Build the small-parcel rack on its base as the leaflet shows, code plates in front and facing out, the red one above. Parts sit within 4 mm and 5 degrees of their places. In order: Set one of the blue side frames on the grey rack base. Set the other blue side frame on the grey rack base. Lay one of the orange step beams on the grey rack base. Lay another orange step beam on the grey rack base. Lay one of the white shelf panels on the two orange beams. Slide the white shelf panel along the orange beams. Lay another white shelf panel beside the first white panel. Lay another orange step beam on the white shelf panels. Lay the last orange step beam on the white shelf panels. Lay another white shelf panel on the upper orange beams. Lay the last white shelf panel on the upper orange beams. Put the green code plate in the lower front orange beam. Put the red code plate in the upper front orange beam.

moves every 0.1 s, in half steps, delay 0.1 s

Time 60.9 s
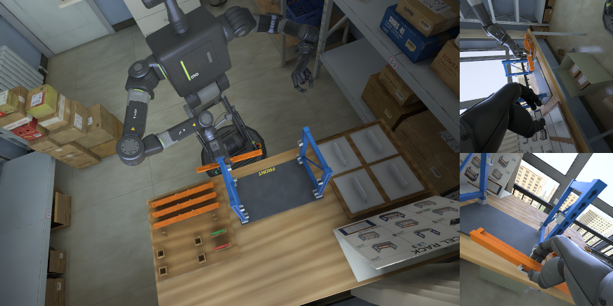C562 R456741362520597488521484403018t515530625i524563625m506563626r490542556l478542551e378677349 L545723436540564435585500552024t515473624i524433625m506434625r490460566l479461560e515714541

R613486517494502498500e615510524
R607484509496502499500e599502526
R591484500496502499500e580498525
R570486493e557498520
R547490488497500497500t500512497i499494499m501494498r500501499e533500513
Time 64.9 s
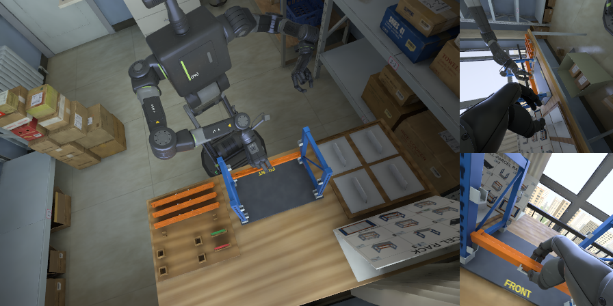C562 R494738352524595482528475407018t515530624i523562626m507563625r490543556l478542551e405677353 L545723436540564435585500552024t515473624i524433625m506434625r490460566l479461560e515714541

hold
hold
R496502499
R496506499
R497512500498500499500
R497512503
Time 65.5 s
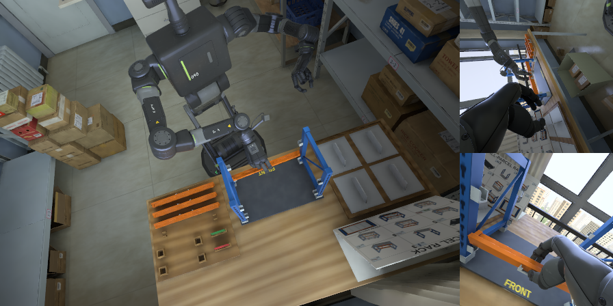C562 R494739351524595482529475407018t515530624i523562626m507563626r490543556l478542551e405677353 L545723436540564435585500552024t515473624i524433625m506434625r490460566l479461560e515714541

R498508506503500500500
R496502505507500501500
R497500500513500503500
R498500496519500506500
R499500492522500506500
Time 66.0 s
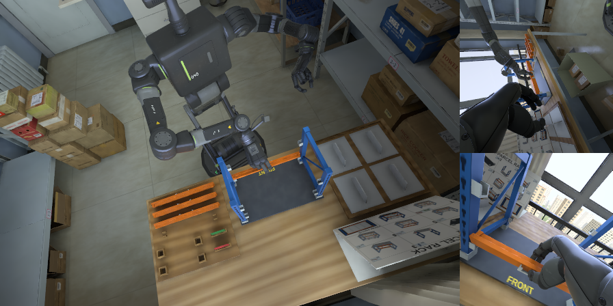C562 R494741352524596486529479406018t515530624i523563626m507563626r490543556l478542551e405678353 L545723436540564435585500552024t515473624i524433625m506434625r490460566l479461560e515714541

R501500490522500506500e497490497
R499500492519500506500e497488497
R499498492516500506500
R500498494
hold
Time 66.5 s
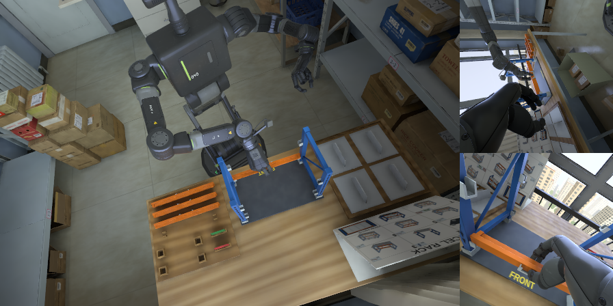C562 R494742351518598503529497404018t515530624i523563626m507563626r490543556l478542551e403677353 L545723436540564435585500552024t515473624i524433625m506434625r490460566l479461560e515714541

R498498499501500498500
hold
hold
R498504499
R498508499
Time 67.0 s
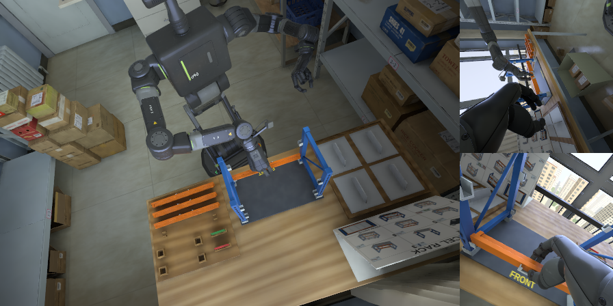C562 R494742351518598505529499404018t515530624i523563626m507563626r490543556l478542551e403677353 L545723436540564435585500552024t515473624i524433625m506434625r490460566l479461560e515714541

hold
R497502497
hold
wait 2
R498502499
R497506500
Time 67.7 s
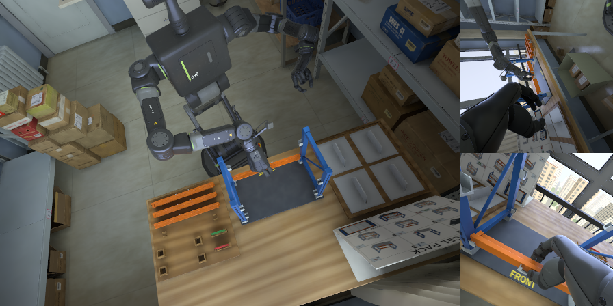C562 R494744351518598505529499404018t515530624i523563626m507562626r490543556l478542551e403678353 L545723436540564435585500552024t515473624i524433625m506434625r490460566l479461560e515714541

R497506500
R498502499
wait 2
R498500499t500506499i500497499m500497499
Rt500499500i500499500m500499500
Ri500501500m500501500
Rt500499500i500502500m500502500
Rt500499500i500503500m500503500
Rt500498500i500503500m500503500
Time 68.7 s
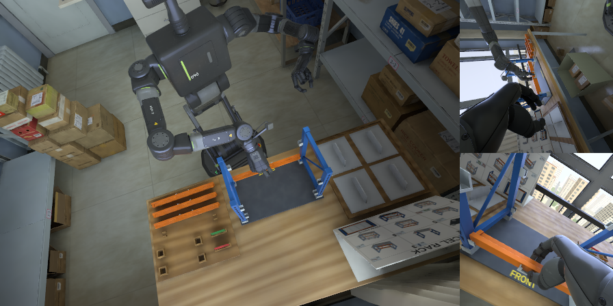C562 R494745351518598505529499404021t515528625i524564626m507564626r490543556l478542551e403678353 L545723436540564435585500552024t515473624i524433625m506434625r490460566l479461560e515714541

Rt500495500i500506500m500506500r500500503l500499501
Rt500496500r500499503l501498505
Rt500498500i500503500r500498507l500499504
Rm499500500r500499504l500499503
Rl500500502
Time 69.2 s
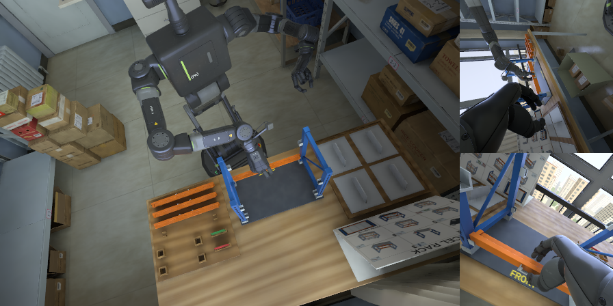C562 R494745351518598505529499404032t515523625i524570626m507570626r490541560l478540555e403678353 L545723436540564435585500552024t515473624i524433625m506434625r490460566l479461560e515714541

Rr500500502
R497496500l501500502
R497490500r500500502
R497480500r500500502l500500502
R494472500501496498500l500500502
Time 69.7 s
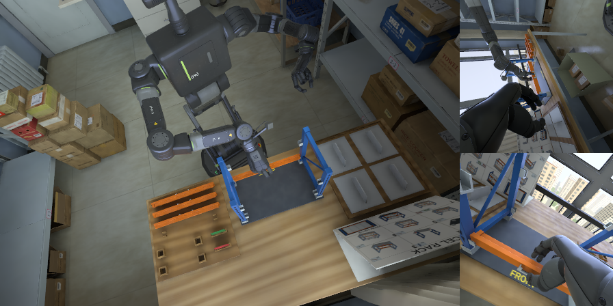C562 R494744351518598505529499404032t515523625i524570626m506570626r490541564l479539558e403678353 L545723436540564435585500552024t515473624i524433625m506434625r490460566l479461560e515714541

R488468505501490498500
R477466511501482498500r500499501
R466472521500470500500e452474485
R452482527500458500500e432478483
R441490534501450498500e420482485
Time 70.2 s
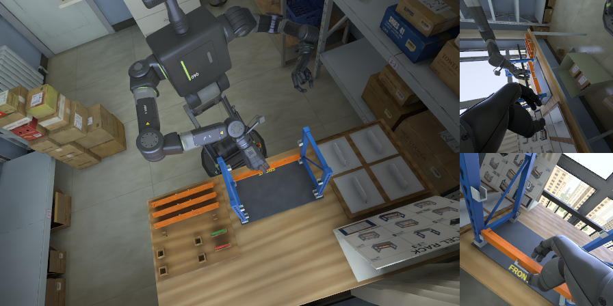C562 R489737355518598508544499410032t515523625i524570626m506570626r490540566l478539560e396674350 L545723436540564435585500552024t515473624i524433625m506434625r490460566l479461560e515714541

R434494538501444498500e411484489
R433498540501440498500e415484494
R433500540501438498500e416480498
R433500537503440500500
R431498530503440500500
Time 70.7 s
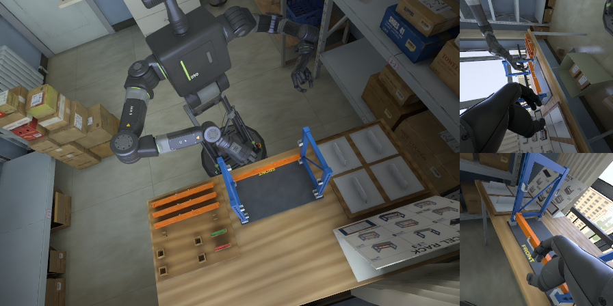C562 R473736365512598516582499443032t515523625i524570626m506570626r490540566l478539560e375669348 L545723436540564434585500552024t515473624i524433625m506434625r490460566l479461560e514714541

R432500520503442500500
R435500510503446500500e451454510 Le500502500
R440500498503450500500e464456511
R444498488502454501500e461484511
R446498482502456501500e450524509
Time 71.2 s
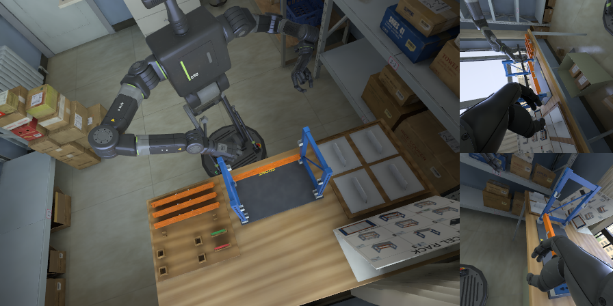C562 R456736369503598521599499487032t515523625i524570626m506570626r490540566l478539560e360660350 L545723436540564435585500552024t515473624i524433625m506434625r490460566l479461560e514714541

R444498482502454501500e450544512
R435500477503448500500
R429502475503442500500
R429500472503438500500
R432502472502438501500
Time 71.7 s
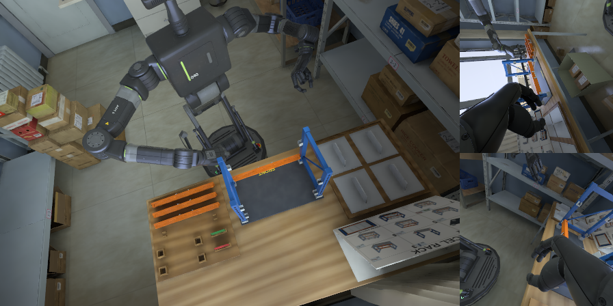C562 R440736364494597522595499531032t515523625i524570626m506570626r490540566l478539560e348668354 L545723436540564435585500552024t515473624i524433625m506434625r490460566l479461560e515714541

R433506465502438501500
R436510457502438501500e515506495
R440514453500438503500e528500490
R442514451500440503500
R443516450500438503500
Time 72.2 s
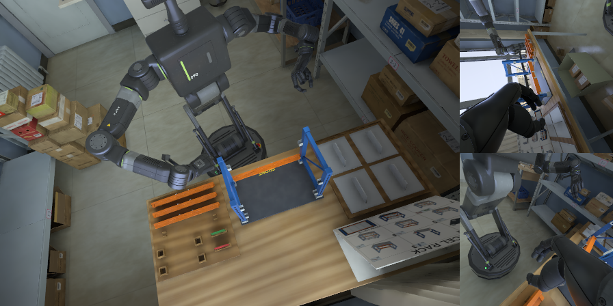C562 R423738354483597516566499575032t515523625i524570626m506570626r490540566l478539560e349671354 L545723436540564435585500552024t515473624i524433625m506434625r490460566l479461560e515714541

R441514449499438502500
R441514449497438503500
R441514449499440504500e535490491
R441514449499438504500e531490492
R443514450497440503500e524492494
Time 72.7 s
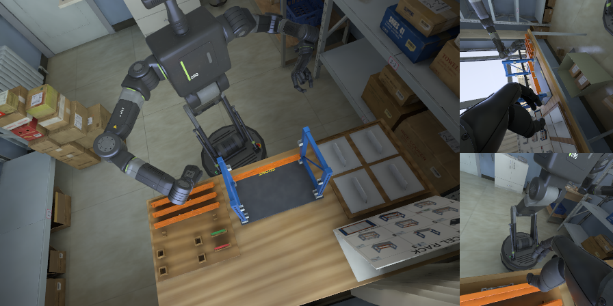C562 R408742342477597506519498598032t515523625i524570626m506570626r490540566l478539560e356672351 L545722436540564435585500552024t515473624i524433625m506434625r490460566l479461560e515714541

R443520453497442503500e517500496
R452520458497450503500e513498498
R461520466497460503500
R473516476497472503500
R483516485497484503500
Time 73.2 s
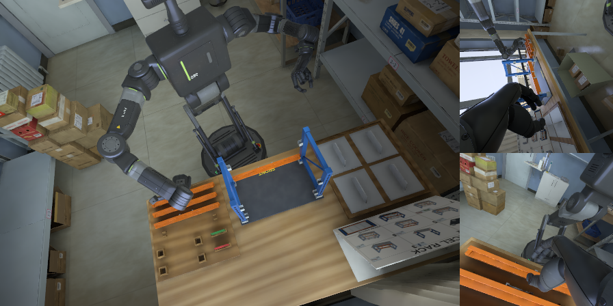C562 R396747331476597495477499597032t515523625i524570626m506570626r490540566l478539560e360671350 L545723436540564435585500552024t515473624i524433625m506434625r490460566l479461560e514714541

R494512492499492502500
hold
R500500500
hold
hold
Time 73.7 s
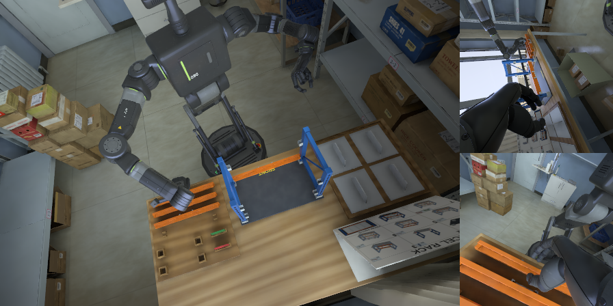C562 R394749330475597493472500596032t515523625i524570626m506570626r490540566l478539560e361672350 L545723435540564435585500552024t515473624i524433625m506434625r490460566l479461560e515714541

hold
hold
hold
R503500500
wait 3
R498510499
R498520499
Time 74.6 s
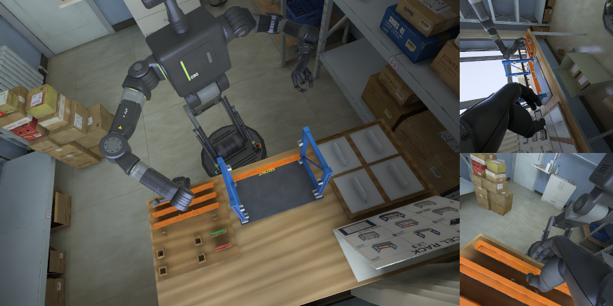C562 R395749330475597493472500596032t515523625i524570626m506570626r490540566l478539560e361672350 L545723436540564435585500552024t515473624i524433625m506434625r490460566l479461560e515714541

R501532498500502500500
R501534498
R500530500
R498520499
R500510500
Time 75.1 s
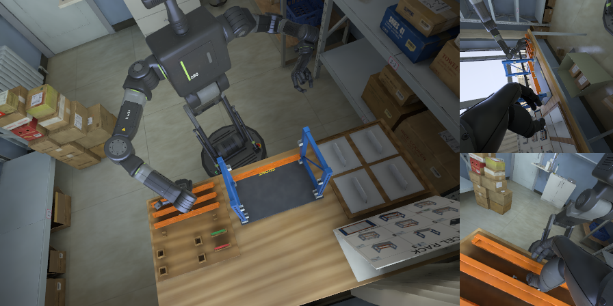C562 R395756330475597493473500596032t515523625i524570626m506570626r490540566l478539560e363676350 L545723435540564435585500552024t515473624i524433625m506434625r490460566l479461560e515714541

hold
hold
hold
Rt500506500i500494500m500494500
hold
Rt500506500i500493500m500494500
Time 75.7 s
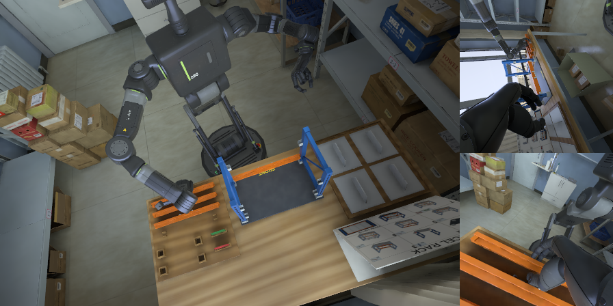C562 R395757330475597493472500596025t515526625i524567626m506566626r490540566l478539560e364677350 L545723436540564435585500552024t515473624i524433625m506434625r490460566l479461560e515714541

Rt500505500i500493500m500494500
Rt500500499i500493499m500499499
R498500499t500505499i500497499m500498499
Rt501510497i499497498m500496498r500501498l501500498
Rt501515496i499495498m500494498r500500497
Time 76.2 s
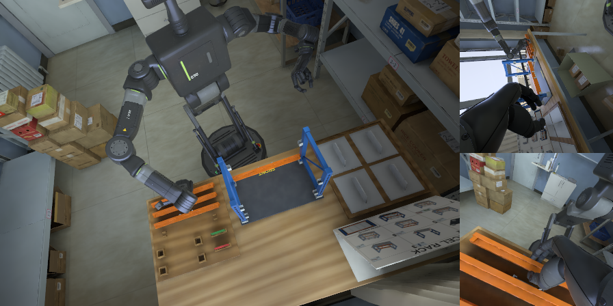C562 R395757330475597493473500596019t515528625i524562626m506563626r490540566l478539560e364677350 L545723436540564435585500552024t515473624i524433625m506434625r490460566l479461560e515714541

R500498500t501513496r500500497l501500497
R500492500t501512497r500500497
R500482500i499493498r500500497l501500498
R500470500r500500497l500500498
R500460500500504500500
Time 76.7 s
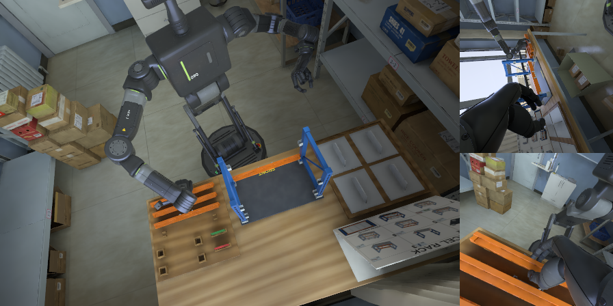C562 R395755330475597493472500596018t515530624i524563626m506563626r490540561l479540556e363677350 L545723435540564435585500552024t515473624i524433625m506434625r490460566l479461560e515714541

R500452500500510500500r500501497l500500498e486476501
R500454500500518500500e486476501
R502464501500530500500r500501498l500501498e485482502
R502476501500542500500
R502484501500552500500t502512497r500501498l500501498
